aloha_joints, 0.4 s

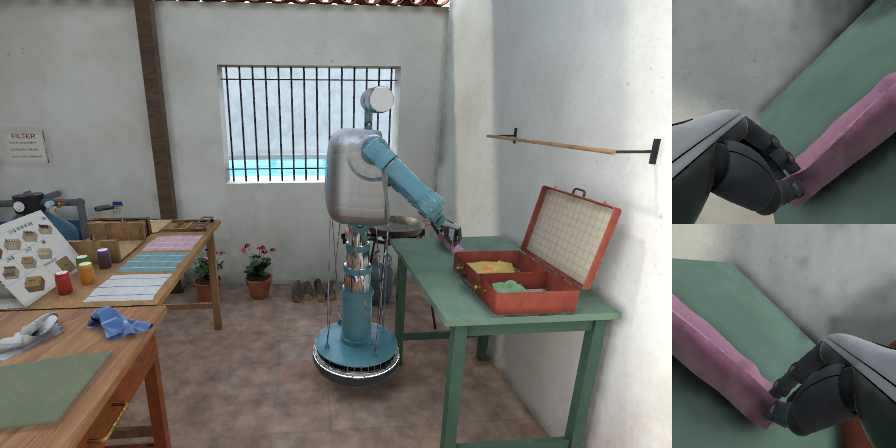R joints 50 30 -92 100 -2 -69 92, 458 -99 62, 18 0 -98, 98 1 18, 0, tips 17 38 125, 23 53 126, 2 47 124. L joints 46 32 -87 101 -4 -70 90, 456 111 61, 18 0 -98, -98 -1 -18, 1, tips 17 -38 124, 23 -54 125, 5 -54 125. Torso joints 400. Base. Camera -248 -1891 682, 7 96 -27, 100 -7 0
[0.795, 0.553, -1.525, 1.767, -0.075, -1.223, 1.565, 0.01, 0.017, -0.038, 0.124, 0.023, -0.054, 0.125, 0.005, -0.054, 0.125, 0.869, 0.529, -1.611, 1.751, -0.042, -1.211, 1.610, 0.00, 0.017, 0.038, 0.125, 0.023, 0.053, 0.126, 0.002, 0.047, 0.124, 0.400, 0.000, 0.000, 0.000]

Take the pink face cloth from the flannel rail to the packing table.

[0.723, 0.562, -1.555, 1.805, -0.166, -1.255, 1.619, 0.00, 0.019, -0.064, 0.112, 0.020, -0.037, 0.117, 0.005, -0.047, 0.121, 0.794, 0.545, -1.635, 1.798, -0.133, -1.250, 1.657, 0.00, 0.018, 0.066, 0.112, 0.019, 0.032, 0.117, 0.005, 0.041, 0.120, 0.400, 0.000, 0.000, 0.000]
